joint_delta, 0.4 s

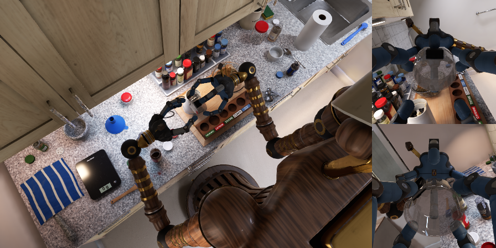R joints 22 -1 -14 124 94 -97 108, 482 -14 331, 0 100 0, 25 0 -97, 78, tips 0 -46 178, 50 1 178, 0 51 179, -51 1 178. L joints 96 24 -97 123 111 -77 57, 483 63 332, 0 -100 0, -86 0 50, 104, tips 0 62 179, 62 0 179, 0 -61 179, -61 0 179. Torso joints 523. Base. Camera 171 337 1333, 25 -23 -94, -60 -80 3

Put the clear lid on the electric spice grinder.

R501501501498501499499485t500514495i478501493m499477493r523503492 L503500496501499500500501t500500500i500500500m500500500r500500500 B500500500
